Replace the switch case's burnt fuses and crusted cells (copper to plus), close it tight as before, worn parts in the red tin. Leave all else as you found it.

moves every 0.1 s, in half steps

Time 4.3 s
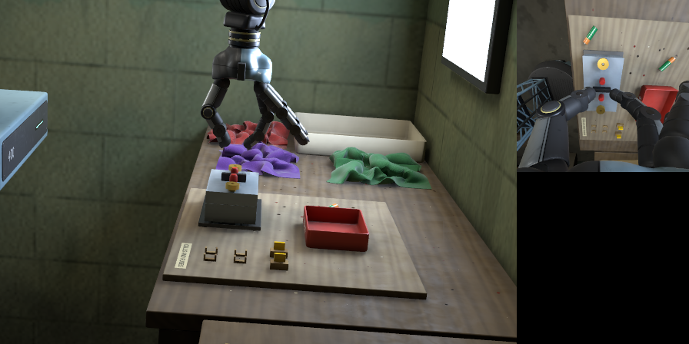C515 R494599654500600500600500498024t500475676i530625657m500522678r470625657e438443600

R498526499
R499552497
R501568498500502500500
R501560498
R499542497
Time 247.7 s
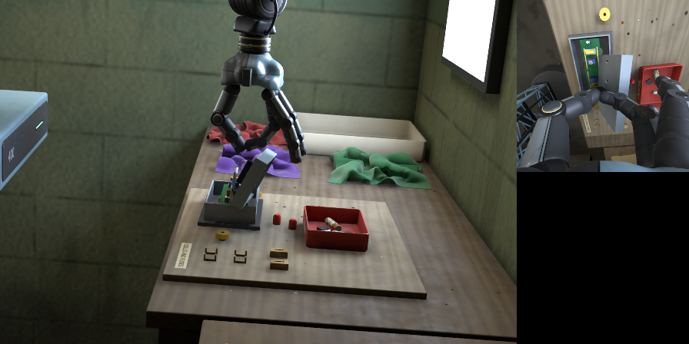C515 R499599643501600499598499482000t500484671i530597676m500503668r470595676e437443598

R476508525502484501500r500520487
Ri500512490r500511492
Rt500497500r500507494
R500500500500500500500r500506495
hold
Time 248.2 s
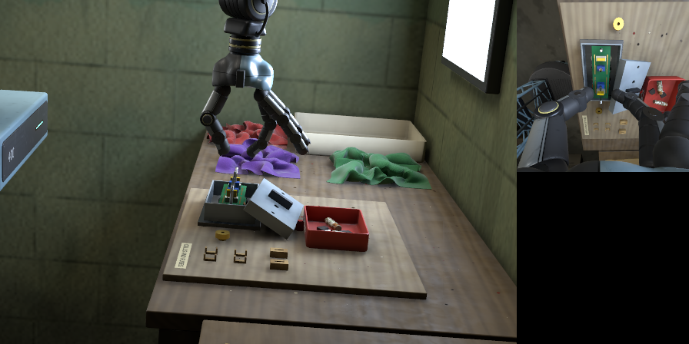C515 R495601648500600500600500492031t500471676i530624657m500526678r470622658e437443600

Rm500501500
R505496498501488498500t500496500m500505500
R511494493500470494500t500492500m500508500
R519492490502446490500t500490500m500510500
R526494486503426486500
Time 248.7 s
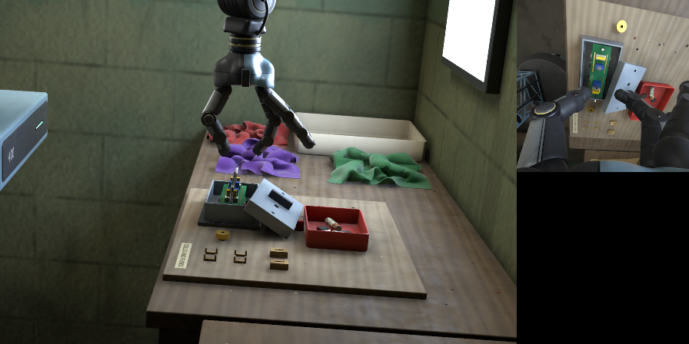C515 R497600647504600501599496513045t500465676i530625657m500533678r470625657e437442597

R530496483504420484500
R527498484505426485500
R526498486509432488500
R526500486508438490500
R526500486509442493500e526502452
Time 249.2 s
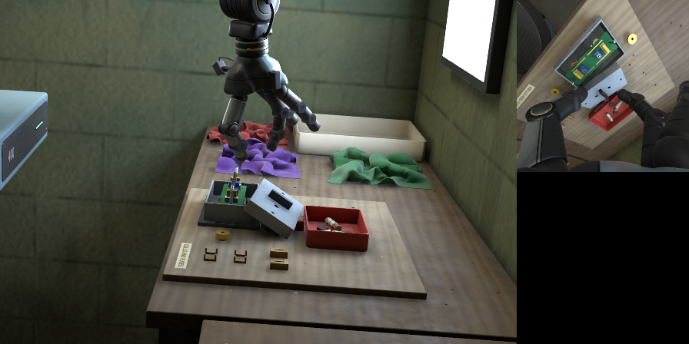C515 R504599644512599512569483570053t500461676i530625657m500537678r470625657e442441585

R520498490508446495500e524504458
R521500489508448495500e526506456
R524502487510448495500e532510454
R523504489510448497500e537516450
R523502489510448497500e541518447
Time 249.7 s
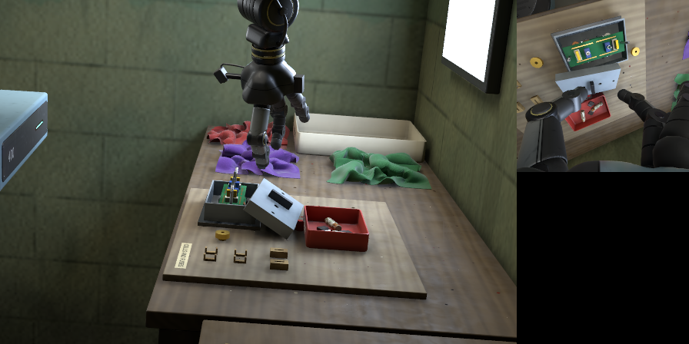C515 R509600641507597524528474592053t500461676i530625657m500537678r470625657e450443574

R523502489511448498500e546522444
R521504489511448500500e554530434
R525510490512444502500e566546424
R526512488512438502500
R528514489514434503500
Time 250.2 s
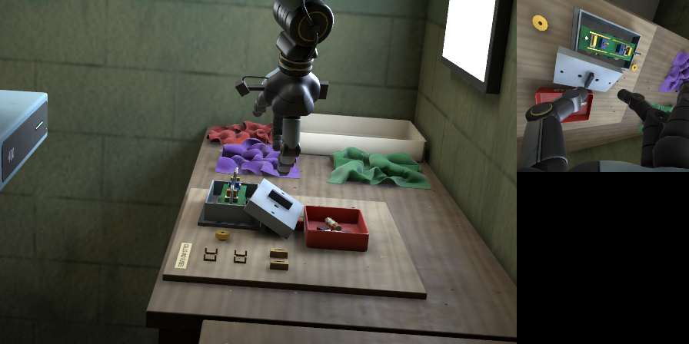C515 R514601639495594533486466593053t500461676i530625657m500537678r470625657e464453557

R525518490513430505500
R525524490512426509500
R524528494511424510500
R520532497510422512500
R515534499510418512500
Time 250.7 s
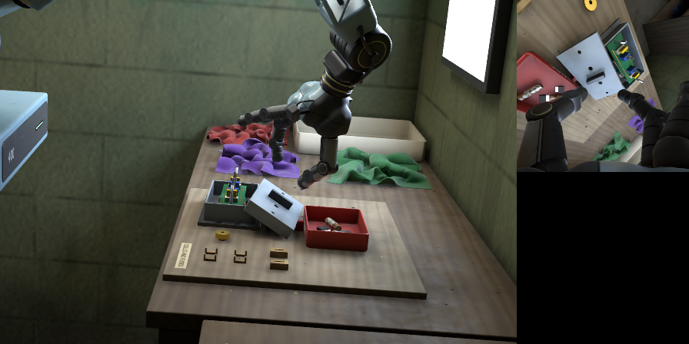C515 R521607637464588530432453556053t500461676i530625657m500537678r470625657e485476546

R512536502508420513500
R507532505504430512500
R502526505500446511500
R499514504500466506500
R499506502499484502500
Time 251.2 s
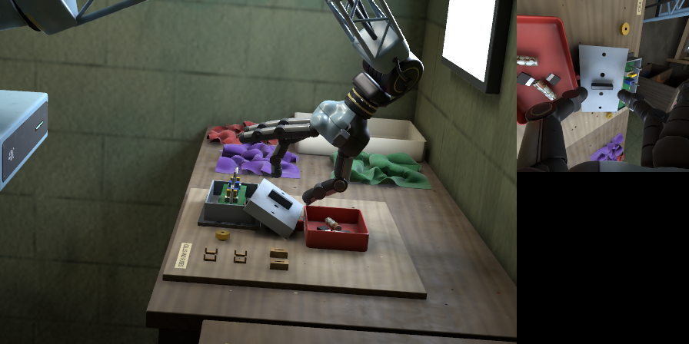C515 R522614636444582508418443511053t500461676i530625657m500537678r470625657e498497554

R499502502498494499500
hold
hold
hold
hold
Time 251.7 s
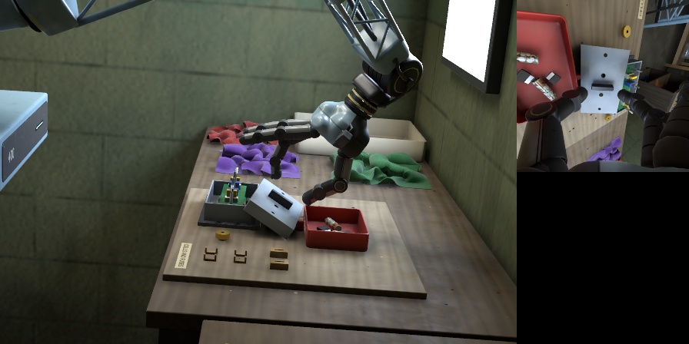C515 R522614637444583506418444509053t500461676i530625657m500537678r470625657e498497556

hold
R490506503497508490500
R481514506495514483500
R479516505497510486500
R486518503498504493500
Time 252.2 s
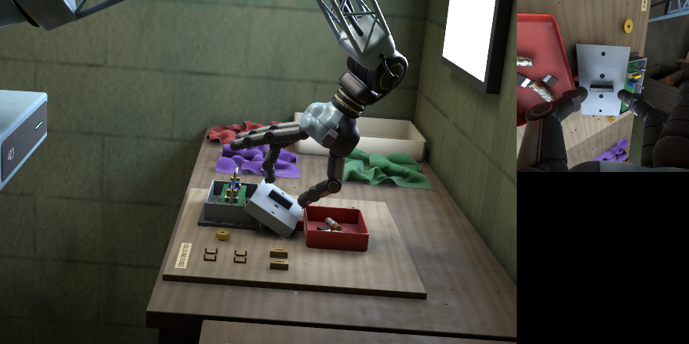C515 R519616638451587507414451516053t500461676i530625657m500537678r470625657e496492556

R493516502
R493510502
R494508500
R496508499
hold
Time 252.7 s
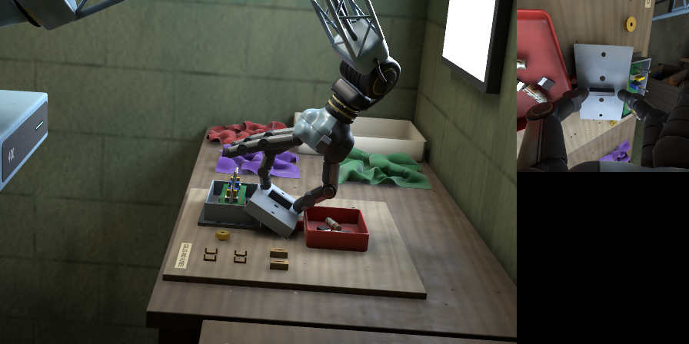C515 R518619638452587507414451516052t500462675i530625657m500537678r470625657e496492556

hold
R500502500t500498501
hold
Rt500500501m500499500
Rt500504500m500495500
Rt500505500m500492500
Rt500505500m500496500
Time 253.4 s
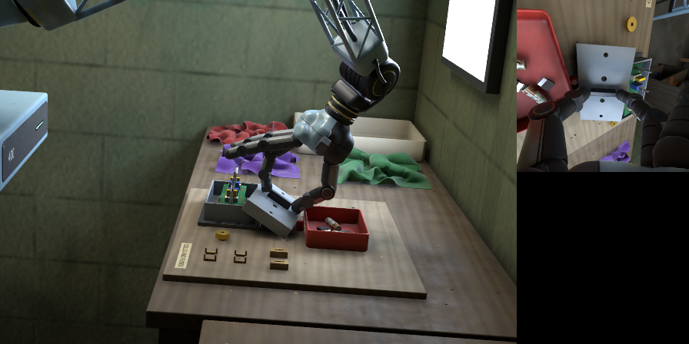C515 R518620638452587507414451516045t500465676i530625657m500534678r470625657e496492556

Rt500501500m500499500
Rt500509497i500496503m500486496r500497503
Rt500518495i500493506m500472491r500494505
R500500500t500524492i500493506m500464486r500493506
Ri500492506r500492506
Rt500525492i500492506m500464486r500492506
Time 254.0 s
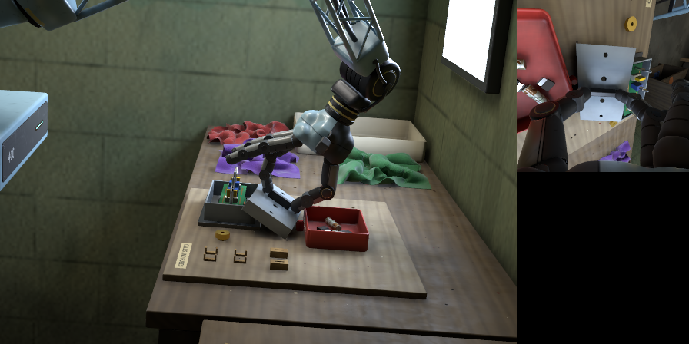C515 R518620638452587507414451516042t500467675i530616664m500532677r470616664e496492556

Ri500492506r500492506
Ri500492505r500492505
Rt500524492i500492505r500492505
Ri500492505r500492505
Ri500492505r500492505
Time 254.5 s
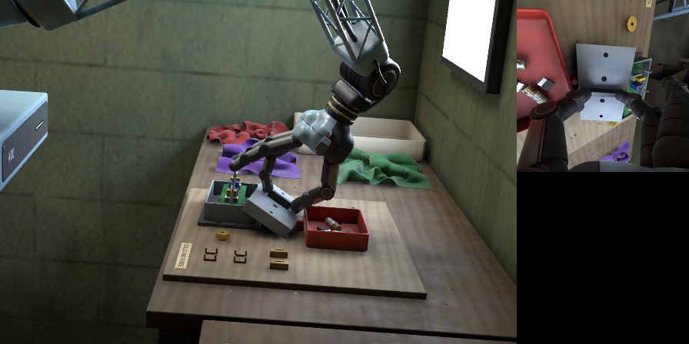C515 R518620638452587507414451516041t500467675i530604672m500532677r470604672e496492556

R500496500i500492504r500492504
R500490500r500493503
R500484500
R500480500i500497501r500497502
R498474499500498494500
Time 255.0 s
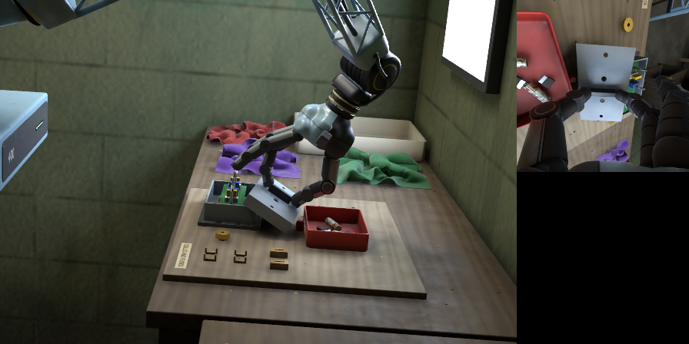C515 R518617638452588507414452516041t500467675i530596676m500532678r470596676e495491556

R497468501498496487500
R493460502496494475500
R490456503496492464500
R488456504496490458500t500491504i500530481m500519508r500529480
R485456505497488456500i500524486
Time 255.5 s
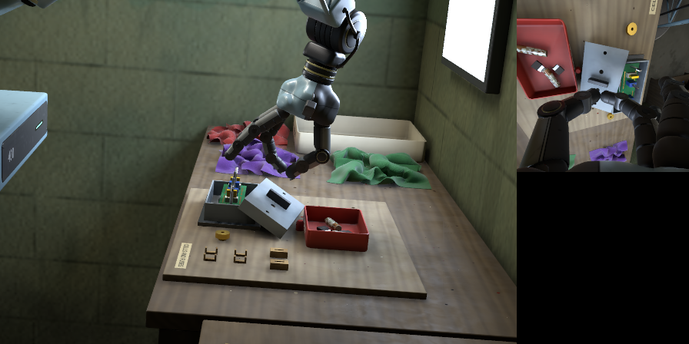C515 R516607638478597502403478511009t500481672i530611668m500512673r470609668e483472559

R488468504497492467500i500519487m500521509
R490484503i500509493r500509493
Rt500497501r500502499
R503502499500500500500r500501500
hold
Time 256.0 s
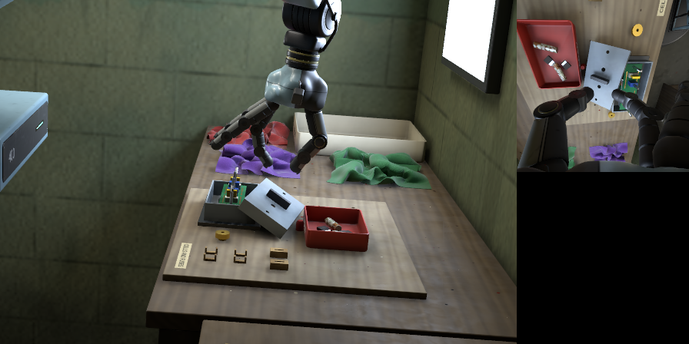C515 R515604639489599501401489508031t500472676i530624657m500526678r470625657e475463562

hold
hold
Rt500498501m500502501
Rt500480504i500499500m500519503r500499500
Rt500449501i500497501m500548501r500500499
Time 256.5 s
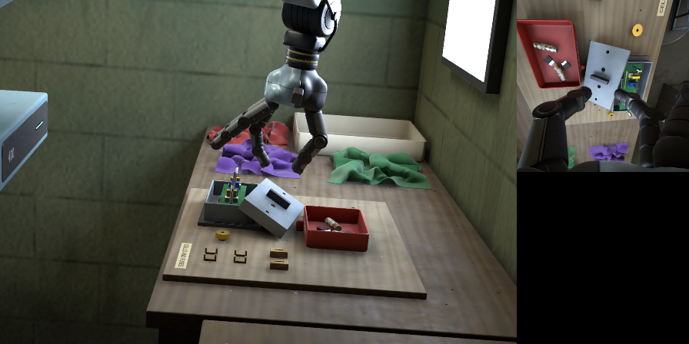C515 R515604639489599501401489508051t500462678i530623658m500537681r470623658e475463562

Rt500426489i500496502m500566493r500499499
Rt500433482i500496502m500562486r500496502
Rt500451478m500538486
Rm500528484r500497502
Rt500486490
